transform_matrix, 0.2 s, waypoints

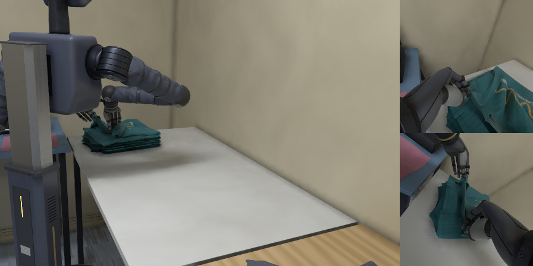R 389 43 131, 10 0 -100, 80 59 8, 0, tips 13 44 122, 16 59 126, 3 58 126, -12 51 121, -28 53 109. L 495 222 142, 42 -55 -72, -79 -61 0, 0, tips 14 -50 120, 24 -56 125, 4 -56 124, -12 -51 122, -28 -53 109. Base. Camera -1016 -1005 603, 89 37 -27, 40 -92 5
right matrix: -0.588 0.803 0.097 0.389 0.807 0.591 0.004 0.043 -0.054 0.081 -0.995 0.131; gripper: 0.000; thumb: 0.013 0.044 0.122; index: 0.016 0.059 0.126; middle: 0.003 0.058 0.126; ring: -0.012 0.051 0.121; little: -0.028 0.053 0.109
left matrix: 0.436 -0.794 0.424 0.495 -0.570 -0.608 -0.553 0.222 0.697 0.000 -0.718 0.142; gripper: 0.000; thumb: 0.014 -0.050 0.120; index: 0.024 -0.056 0.125; middle: 0.004 -0.056 0.124; ring: -0.012 -0.051 0.122; little: -0.028 -0.053 0.109
base: 0.000 0.000 0.000

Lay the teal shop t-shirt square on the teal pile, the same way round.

right matrix: -0.588 0.803 0.098 0.386 0.807 0.591 0.005 0.058 -0.054 0.082 -0.995 0.130; thumb: 0.019 0.071 0.107; index: 0.020 0.037 0.117; middle: 0.004 0.046 0.121; little: -0.028 0.054 0.109
left matrix: 0.437 -0.794 0.424 0.497 -0.577 -0.608 -0.545 0.235 0.690 -0.006 -0.723 0.147; thumb: 0.019 -0.070 0.108; index: 0.020 -0.038 0.117; middle: 0.005 -0.048 0.121; ring: -0.013 -0.051 0.122
